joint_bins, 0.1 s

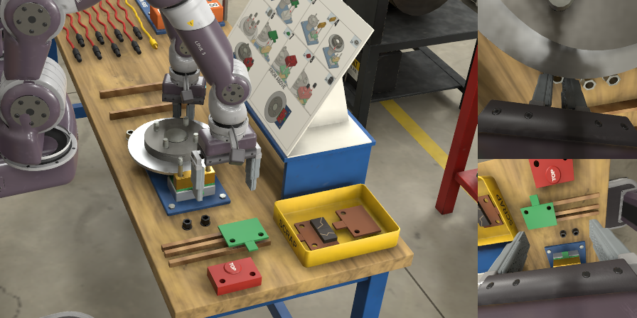R joints 16 6 44 100 0 29 -104, 374 -279 161, 0 0 -100, -100 4 0, 94. L joints -9 47 25 91 -1 17 73, 448 127 25, 0 1 -100, -89 46 0, 19. Torso joints 748. Base. Camera -112 -1325 1070, 35 72 -59, 91 -40 6

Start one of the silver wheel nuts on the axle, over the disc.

128 128 128 128 128 128 128 254 128 119 126 133 128 133 128 1 128 128 128 128
